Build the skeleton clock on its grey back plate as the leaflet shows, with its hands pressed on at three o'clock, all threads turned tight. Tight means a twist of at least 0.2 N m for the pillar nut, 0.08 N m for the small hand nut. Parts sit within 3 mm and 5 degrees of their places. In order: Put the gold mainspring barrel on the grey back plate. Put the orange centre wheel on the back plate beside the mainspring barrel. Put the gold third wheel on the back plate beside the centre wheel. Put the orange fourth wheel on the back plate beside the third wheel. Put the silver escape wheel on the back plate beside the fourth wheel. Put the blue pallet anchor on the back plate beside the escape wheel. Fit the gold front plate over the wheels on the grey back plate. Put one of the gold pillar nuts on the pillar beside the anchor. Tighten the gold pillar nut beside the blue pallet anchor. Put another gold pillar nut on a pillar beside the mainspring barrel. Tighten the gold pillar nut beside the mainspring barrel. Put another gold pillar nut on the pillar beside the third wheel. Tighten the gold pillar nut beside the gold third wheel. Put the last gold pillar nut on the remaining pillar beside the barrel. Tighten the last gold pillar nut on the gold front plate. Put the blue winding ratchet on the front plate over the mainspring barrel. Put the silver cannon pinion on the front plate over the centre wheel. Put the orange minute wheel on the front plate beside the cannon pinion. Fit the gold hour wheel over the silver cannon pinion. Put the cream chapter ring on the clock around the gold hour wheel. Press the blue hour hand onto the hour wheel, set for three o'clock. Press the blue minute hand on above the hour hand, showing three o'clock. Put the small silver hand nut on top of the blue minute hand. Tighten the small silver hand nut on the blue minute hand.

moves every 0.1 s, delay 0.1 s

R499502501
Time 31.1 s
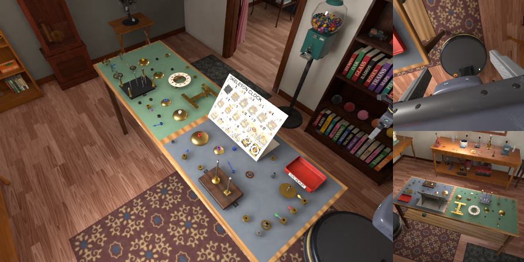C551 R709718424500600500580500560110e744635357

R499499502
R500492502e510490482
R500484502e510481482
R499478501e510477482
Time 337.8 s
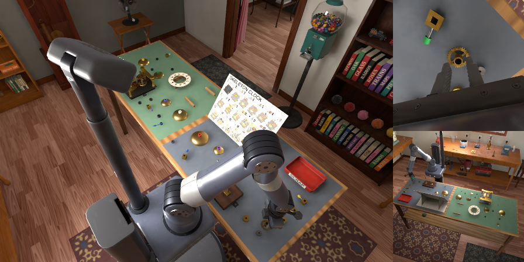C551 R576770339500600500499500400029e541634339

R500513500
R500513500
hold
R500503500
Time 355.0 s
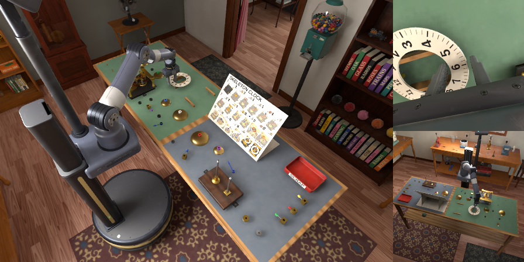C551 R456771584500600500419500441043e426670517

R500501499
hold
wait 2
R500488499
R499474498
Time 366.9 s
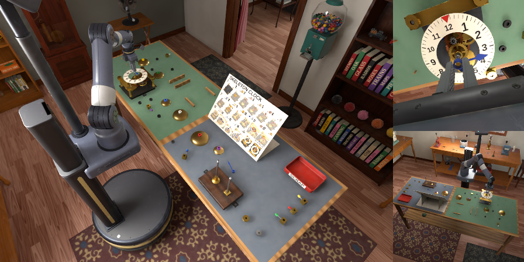C551 R396738578500600500559500419017e393638504

R499516498
R499516499
R500511499
R500508499501500500500
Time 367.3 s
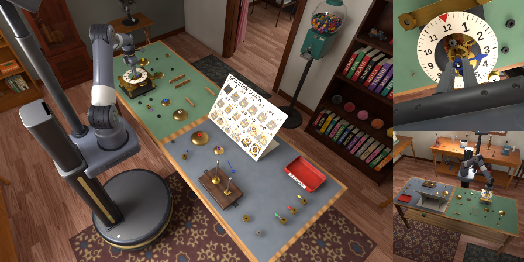C551 R395743578500600500559500419017e393640506

R500506499
hold
hold
hold
R500503498
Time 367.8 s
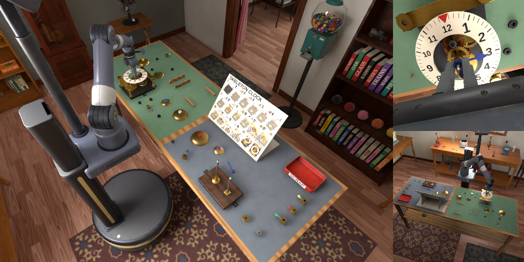C551 R395745578500600500559500419017e393641507

R500507498
R500508499
R499507499
R499510499
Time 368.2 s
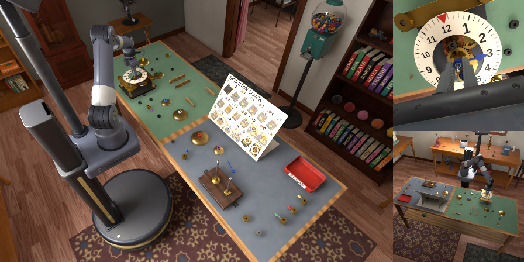C551 R395747578500600500559500419017e393641507

R500513499
R500515498
R499516498
R499515498
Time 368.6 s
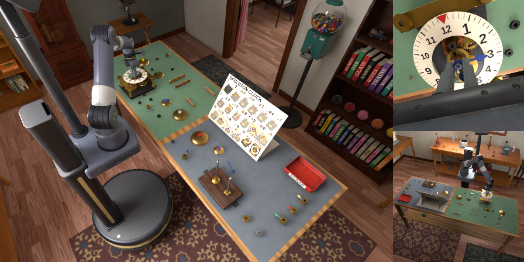C551 R396748578500600501559501419017e393642508

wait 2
R499511498
R499507498
R499503498
R499500498
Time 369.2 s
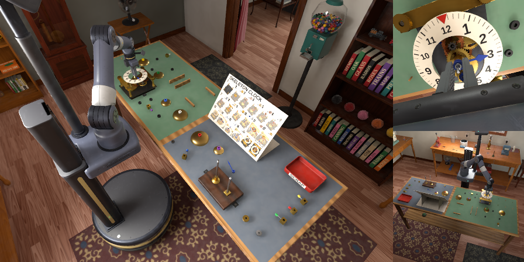C551 R396748578501600501559500419017e393642508

R499499498
R499499498500500501500
hold
hold
R499499499500500501510
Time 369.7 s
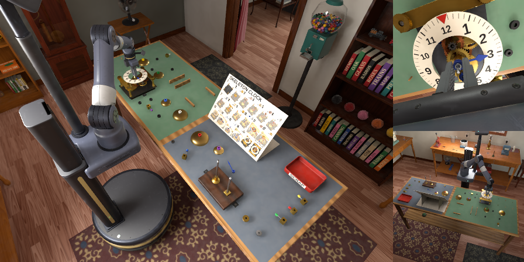C551 R396748578500600500559500419017e393642507

R499499499500500501509
hold
hold
R500494498
